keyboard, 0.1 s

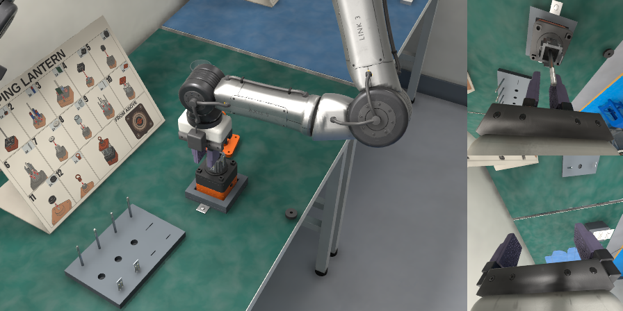R -445 687 726, 0 100 0, 88 0 -47, 94. L -64 901 920, 0 100 0, 91 0 -41, 20. Base. Camera 1046, -1 70 71, 100 1 0

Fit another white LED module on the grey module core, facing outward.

L> a9 f4 s13 q6
